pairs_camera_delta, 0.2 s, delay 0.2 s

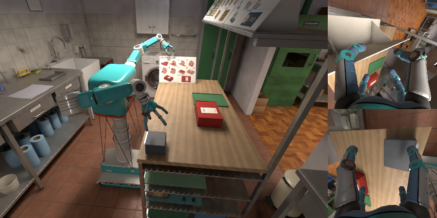R -37 62 843, 41 79 45, -58 -15 80, 126, tips 0 -73 123, 73 0 123, 0 72 123, -73 0 123. L 92 -642 1787, 71 68 18, 51 -67 54, 84, tips 0 41 123, 54 0 123, 0 -56 123, -31 0 123. Base. Camera 688, 3 -85 -52

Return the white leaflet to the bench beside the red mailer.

R: position x=+0 y=+0 z=+0 rotation rx=+0.0 ry=+0.1 rz=-0.1 thumb thumb_x=+0 thumb_y=+0 thumb_z=+0 index index_x=+0 index_y=+0 index_z=+0 middle middle_x=+0 middle_y=+0 middle_z=+0 ring ring_x=-1 ring_y=+0 ring_z=-1 | L: position x=+1 y=-1 z=+3 rotation rx=+0.2 ry=-0.5 rz=-0.5 grip=-26 thumb thumb_x=+0 thumb_y=-9 thumb_z=+0 index index_x=-19 index_y=+0 index_z=+0 middle middle_x=+0 middle_y=+19 middle_z=+0 ring ring_x=+0 ring_y=+0 ring_z=+0
